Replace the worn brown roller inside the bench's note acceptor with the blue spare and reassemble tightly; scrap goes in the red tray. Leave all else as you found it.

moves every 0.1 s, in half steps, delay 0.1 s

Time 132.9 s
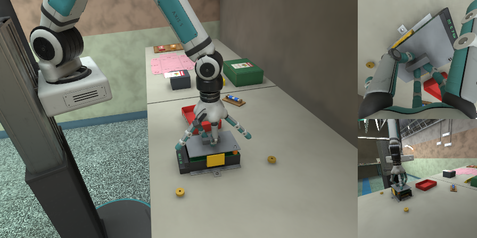C531 R514615404500600500486500599029t500477646i613463629m513518646r487518646l387463629e457468418

Rt500509500m494493500r506493500
Rt500506500m496495500r504495500
Rt500506499m496495499r504495499
Rt500505498i499500500m498496498r502496498l501500501
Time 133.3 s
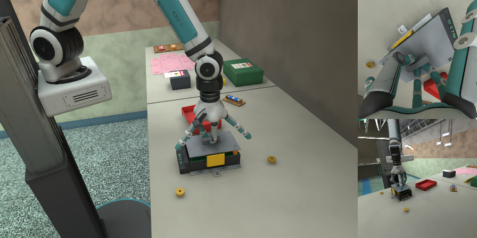C531 R514615404500600500486500599017t500484647i613463629m509513647r491513647l387463629e457468418

Rt500513492i497501503m494491493r506491493l505501504
Rt500520487i494502505m490485489r510485489l506502505
Rt500521485i494502505m489484488r511484488l506502505
Rt500521486i494502505m490484489l506502505
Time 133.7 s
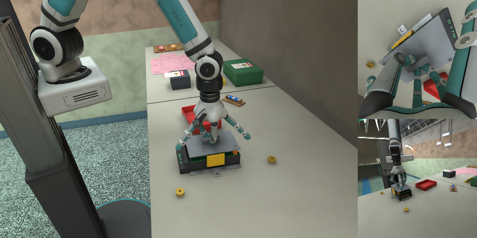C531 R514615404500600500486500599013t500486647i611464631m508512646r492512646l391464632e457468418

R497486501t500520487i494502505l506502505
R497470501i494502505r509483489l506502505
R502454505i494502504l506502504
R512444515i494502504m491483489l506502504
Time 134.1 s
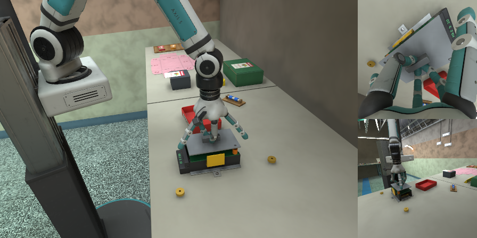C531 R514612404500600500486500599013t500486646i603466637m508513646r493513646l397466637e455467419

R532458537i495502503l506502504
R553490562i494502504l506502504
R565516577
R571526580
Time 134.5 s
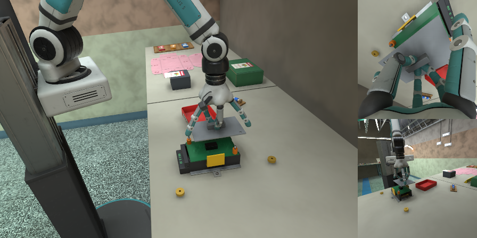C531 R520605412500600500486500599013t500486646i597468641m508512646r493512646l404469642e455465423

R569528579
R569526579
R566526580m492483489r508483489l500500499
R568526581
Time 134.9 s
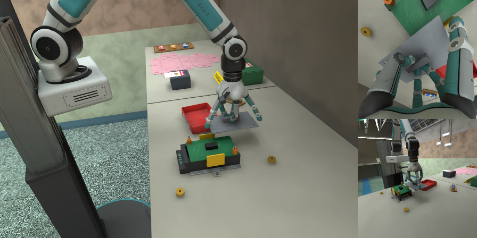C531 R538612432500600500486500599013t500486646i594469644m508512646r493512646l407470644e468478433

R569526579
R569526579r507483489l503501501
R559534569
R544544550
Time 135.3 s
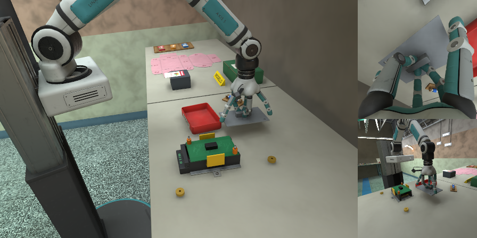C531 R552617447499600500486500599013t500486646i594469644m508512646r492512646l407470643e475488440

R527546530
R511540513
R501526503
Rm493482489
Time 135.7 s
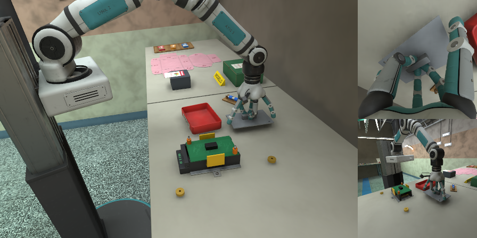C531 R559627455500600500486500599013t500486646i594469644m508512646r492512646l410471644e481500444

hold
hold
hold
R498506499r506482489
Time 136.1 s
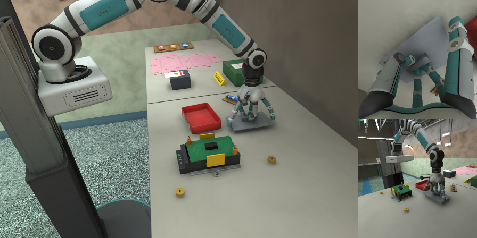C531 R559629455500600500486500599013t500486646i594469644m508512646r492512646l410471644e481500444

R498514499
R498518499
R498516499
hold
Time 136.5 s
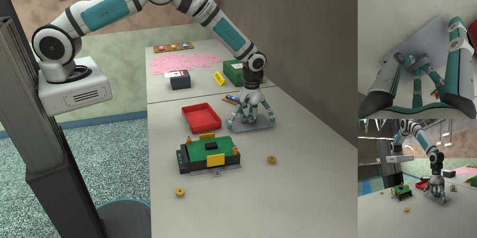C531 R559633455500600500486500599013t500486646i594469644m508512646r492512646l410471644e482503444

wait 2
Rt500516490m495487492r505487492
Rt500506497m498495498r502495498
R498498499t500499500m500501500r499500500
Rr499501500
Rm501501500
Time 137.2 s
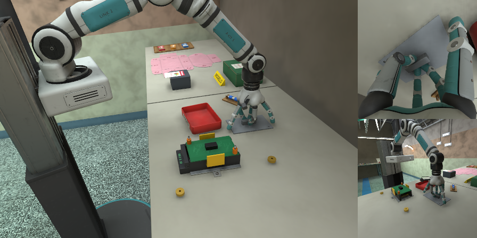C531 R559633455500600500486500599015t500484647i594469644m508513647r491513647l410471644e482503444

Rt500500499r499501499
Rt500498499m502502499r498502499
Rt500494500i506498496m505505500r496505500l492498496
Rt500493500i511497493m505505500l487496493
Rt500496501i514496490m504503501r497503501l487496492
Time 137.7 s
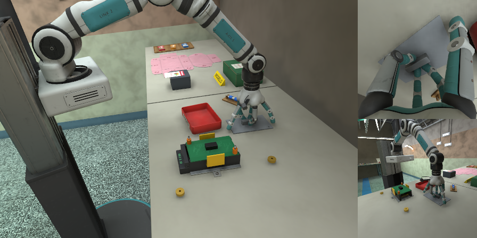C531 R559633455500600500486500599023t500480646i596469642m511516646r489516646l407470643e482503444

R498496499t500499500i513496490l487496491
R498480499i508497493l489496491
R498460499i507497494l491497493
R491440495i504499497l494498495
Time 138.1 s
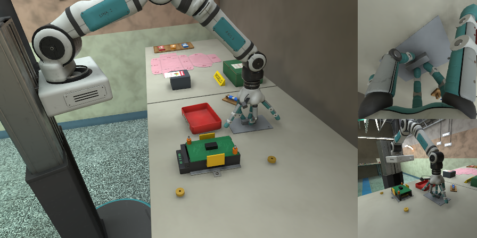C531 R559629455500600500486500599029t500478647i609464632m514518647r487518646l390464632e481500444

R480432487500502500500i503499497
R457440470500518500500
R433458456500536500500i502499498
R419470444500542500500i503499497
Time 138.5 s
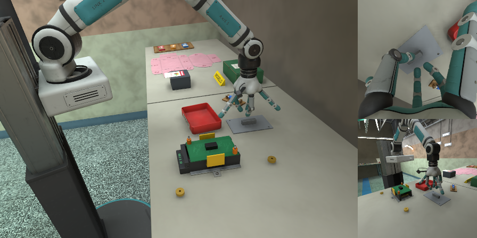C531 R552618451501600500495500600029t500478646i610464632m514518647r487518646l387463629e476490442

R414474441499542502500
R412476440501542503500
R412478440502540501500
R412478440500540500500
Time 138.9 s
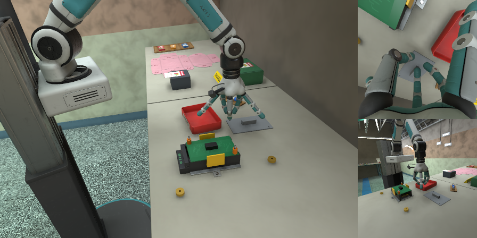C531 R534612438501600500527499596029t500478646i611464630m514518647r487518646l387463629e466476436

R412478440499542502500
R412476440499542502500
R414478441499540502500
R414478441499540502500
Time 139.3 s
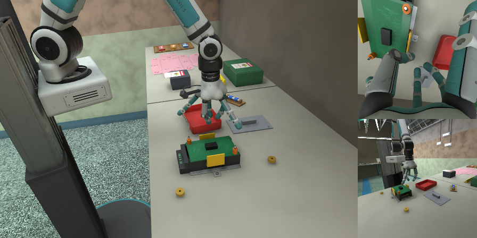C531 R515608425501600500556499583029t500478646i611464631m514518647r487518646l387463629e455465430

R415482442499540502500
R427504450500534500500
R444532461500526500500
R468554479499514502500
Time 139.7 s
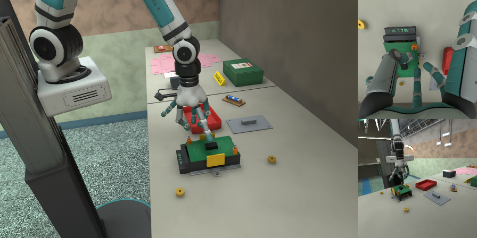C531 R498607414501600500576499565029t500478646i611464631m514518647r487518646l387463629e444458424

R490562493499504502500
R498552499
R500536500
R498516499
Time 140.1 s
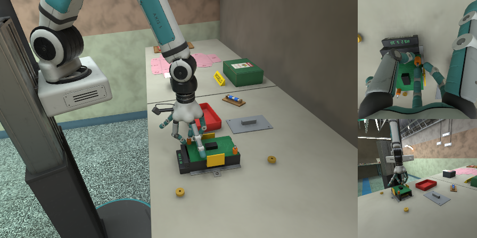C531 R495619412500600500579500562029t500478646i611464631m514518647r487518646l387463629e452464421

R497504501
hold
hold
Rt500501500m498498500r501499500
R498498499t500505500m496496500r503496500
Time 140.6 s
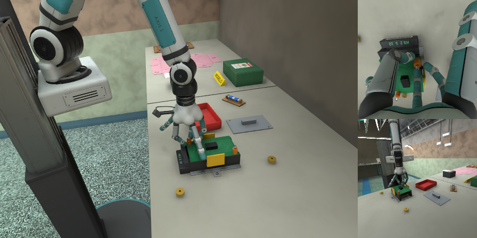C531 R495620412500600500579500562029t500478646i611464631m514518647r487518646l387463629e454465421

Rt500508500m495493500r505493500
Rt500511500m497495500r506491500
Rt500505500m496495500r503496500
Rt500505500m496495500r503496500
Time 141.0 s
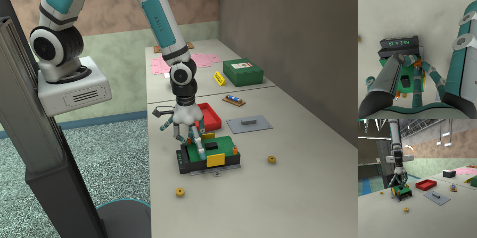C531 R495620412500600500579500562014t500486647i611464631m510513647r491512647l387463629e454465421

Rt500505496i500500499m496495496r503496496l501500501
Rt500511493i498501502m493491493r507491493l504501503
Ri494502505m494492493l507502506
Rt500510494i494502505r505493495
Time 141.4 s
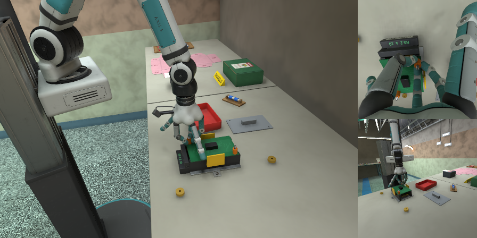C531 R495620412500600500579500562011t500487646i609465633m508511647r492510646l390464632e454465421

R498496499i493502505l506502505
R498480499i494502505l506502505
R498462499i494502504l506502505
R498450499i494502504r506493495l506502504
